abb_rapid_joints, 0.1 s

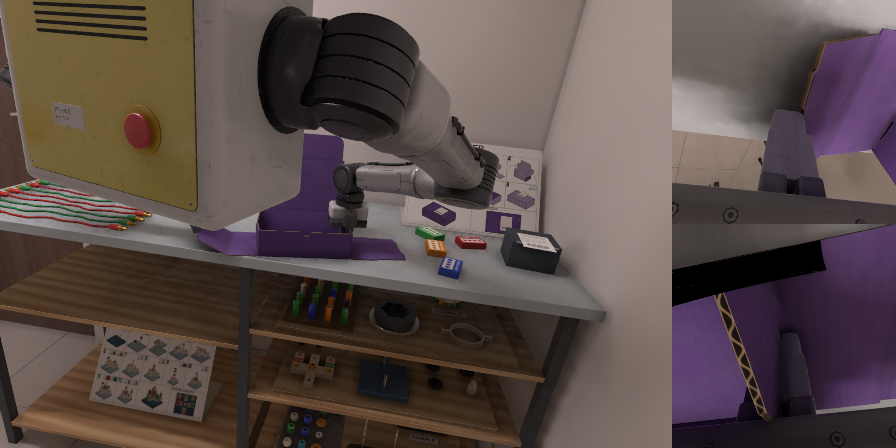R joints 66 20 -92 83 68 -77 35, 529 -51 18, 2 1 -100, 53 -85 0, 3. L joints 71 69 -112 133 51 -51 106, 330 263 43, 15 -24 -96, 51 -81 28, 0. Torso joints 488. Base. Camera -369 -392 415, 87 36 -34, 41 -91 10
T_ROB_R: MoveAbsJ [66.4,19.7,-92.0,83.4,67.9,-76.9,34.8], vmax, fine, tool0;
T_ROB_R: g_MoveTo 2.7;
T_ROB_L: MoveAbsJ [70.5,69.2,-111.6,132.5,50.8,-51.2,106.5], vmax, fine, tool0;
T_ROB_L: g_MoveTo 0.0;
Set_torso [487.9];
Set_base [0.0,0.0,0.0];

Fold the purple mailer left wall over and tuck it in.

T_ROB_R: MoveAbsJ [65.5,19.0,-92.6,81.9,68.1,-76.8,34.0], vmax, fine, tool0;
T_ROB_R: g_MoveTo 3.5;
T_ROB_L: MoveAbsJ [67.6,70.9,-109.9,132.2,46.7,-41.1,107.1], vmax, fine, tool0;
Set_torso [486.6];
Set_base [0.0,0.1,0.0];
